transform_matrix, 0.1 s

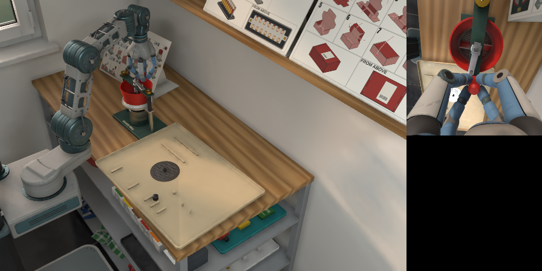R 583 152 281, 0 -1 -100, 81 -58 0, 17, tips 0 -17 157, 17 0 157, 0 18 158, -19 0 158. Base. Camera -183 -1283 1263, 47 62 -63, 80 -60 1
matrix: 0.580 0.815 0.000 0.583 0.815 -0.580 -0.007 0.152 -0.006 0.004 -1.000 0.281; gripper: 0.017; thumb: 0.000 -0.017 0.157; index: 0.017 0.000 0.157; middle: 0.000 0.018 0.158; ring: -0.019 0.000 0.158
base: 0.000 0.000 0.000

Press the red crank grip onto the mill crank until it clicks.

matrix: 0.580 0.814 0.002 0.582 0.814 -0.580 -0.006 0.150 -0.004 0.005 -1.000 0.277; gripper: 0.001; thumb: 0.000 -0.012 0.155; index: 0.010 0.000 0.154; middle: -0.001 0.009 0.153; ring: -0.009 0.000 0.153
